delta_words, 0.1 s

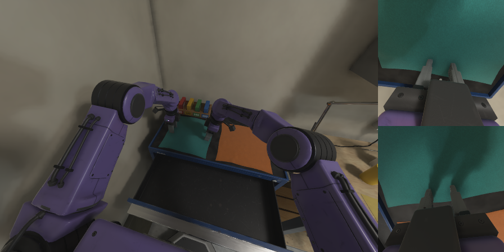R 107 549 473, -22 97 6, 27 0 96, 41. L -96 551 534, 0 100 0, -28 0 -96, 39. Base. Head 15 45. Camera 1525, 0 71 71, 100 0 0

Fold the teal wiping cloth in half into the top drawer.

R left 1 down 5 away 1 tipaway 0 open 1 L right 1 down 4 away 1 tipaway 0 open 3 B500500500 E499500
